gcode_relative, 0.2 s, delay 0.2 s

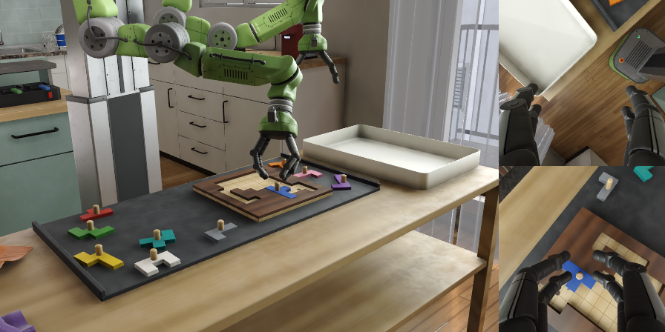R 572 -105 78, 16 -45 -88, -94 -35 1, 32, tips 18 -24 147, 18 24 146, -18 24 147, -18 -24 146. L 401 409 215, 9 -8 -99, -85 -52 -4, 126, tips 18 74 147, 18 -74 147, -18 -74 147, -18 74 147. Base. Camera 1186 -1064 484, -55 77 -32, 82 58 -2

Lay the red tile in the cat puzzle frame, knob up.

T1 G91 G1 X-26.6 Y-27.5 Z1.5 A-0.7 B-0.3 C-7.8 S32.1
